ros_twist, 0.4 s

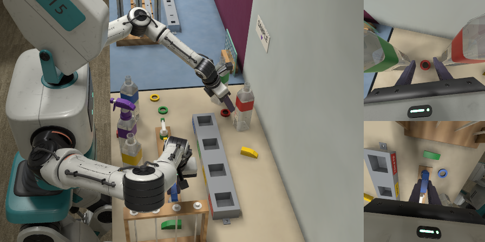R 380 -133 97, 0 20 -98, -100 0 0, 20. L 659 319 54, 45 18 -88, 38 -93 0, 61. Base. Camera 268 -1012 1241, 11 72 -68, 99 -13 2

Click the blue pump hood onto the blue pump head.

right_twist: {linear: {x: -0.001, y: -0.001, z: -0.005}, angular: {x: 0.00, y: 0.00, z: 0.00}}
right_gripper: {position: 0.010}
left_twist: {linear: {x: 0.000, y: 0.000, z: 0.000}, angular: {x: 0.00, y: 0.00, z: 0.00}}
left_gripper: {position: 0.061}
cmd_vel: {linear: {x: 0.000, y: 0.000}, angular: {z: 0.000}}
